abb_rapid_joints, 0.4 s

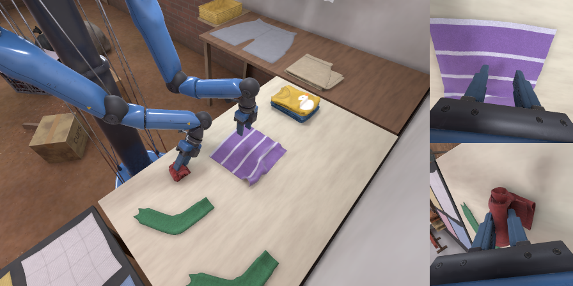R joints -56 29 47 -25 -111 53, 370 56 794, 2 -67 -74, -2 74 -67, 24. L joints 22 8 99 0 -107 -22, 453 366 852, 0 0 -100, 0 100 0, 44. Torso joints 707. Base. Camera 833 -165 1566, -46 42 -78, 70 72 -2
T_ROB_R: MoveAbsJ [-55.8,29.1,47.0,-24.7,-110.5,52.8], vmax, fine, tool0;
T_ROB_R: g_MoveTo 24.5;
T_ROB_L: MoveAbsJ [21.9,8.0,99.2,-0.1,-106.9,-22.1], vmax, fine, tool0;
T_ROB_L: g_MoveTo 44.0;
Set_torso [706.7];
Set_base [0.0,0.0,0.0];

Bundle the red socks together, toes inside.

T_ROB_R: MoveAbsJ [-55.2,25.5,56.8,-22.1,-111.0,51.1], vmax, fine, tool0;
T_ROB_R: g_MoveTo 20.5;
Set_base [0.0,-0.2,0.0];
